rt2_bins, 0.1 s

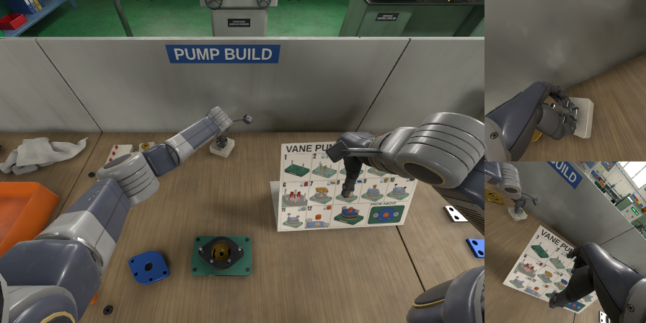R 384 -220 303, 0 0 -100, 100 -2 0, 65, tips 15 -8 124, 15 101 125, 6 43 74, -10 40 66, -21 39 60. L 705 84 53, 0 0 -100, -97 -24 0, 41, tips 15 -18 124, 24 -74 126, 6 -73 125, -10 -41 57, -22 -42 52. Base. Head 0 53. Camera 109 -1 705, 60 0 -80, 0 -100 0

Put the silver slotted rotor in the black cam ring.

0 128 128 128 128 128 128 84 128 128 128 128 128 128 128 128 128 128 128 128 128 128 128 128 128 133 128 128 128 185 128 130 128 128 127 128 128 127 128 128 128 128 128 128 128 128 128 128 128 128
